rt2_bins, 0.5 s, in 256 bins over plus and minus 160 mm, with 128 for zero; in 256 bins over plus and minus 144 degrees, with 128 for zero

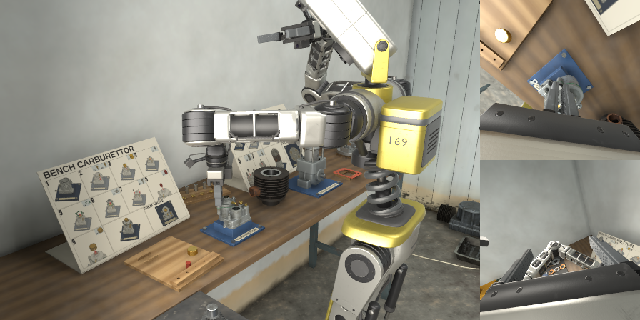R 294 82 1421, 27 96 -7, 95 -27 -15, 110. L 431 187 930, -1 -1 -100, 53 -85 0, 8. Base. Camera -371 1106 1482, 58 -75 -33, -79 -61 -2

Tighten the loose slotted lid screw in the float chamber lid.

0 128 128 128 128 128 128 0 128 128 128 128 128 76 255 128 128 128
